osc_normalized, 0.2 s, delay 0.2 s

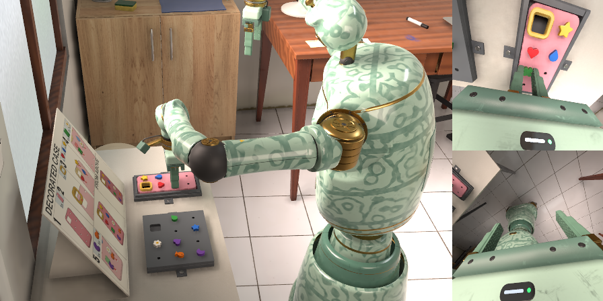R 413 -175 320, 0 0 -100, 0 -100 0, 110. L 539 187 37, 0 0 -100, 43 -90 0, 17. Base. Camera 96 1378 984, 20 -81 -55, -96 -26 3

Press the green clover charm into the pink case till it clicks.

[0.000, 0.000, 0.000, 0.000, 0.000, 0.000, -1.00, 0.003, -0.001, -0.005, 0.011, -0.006, -0.001, 0.42, 0.000, 0.000, 0.000]
